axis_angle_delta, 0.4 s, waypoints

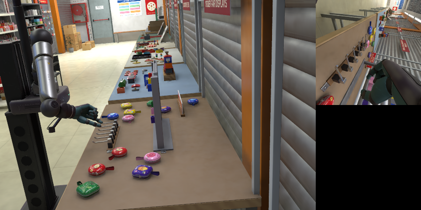R 407 -366 130, 84 0 -55, 0 100 0, 17, tips 15 24 124, 15 69 125, 6 44 74, -10 40 66, -21 39 60. Base. Camera 702 -1714 617, -1 95 -30, 100 -1 -9

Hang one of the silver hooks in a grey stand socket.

position: 0.9 0.0 -1.0; rotation: -0.76 0.64 -0.02 0.1; gripper: 1.7; thumb: 0.0 0.0 0.0; index: -0.1 -0.1 0.0; middle: 0.0 0.0 0.1; ring: 0.0 0.0 0.0; little: 0.0 0.0 0.0
base: 0.0 0.0 0.0
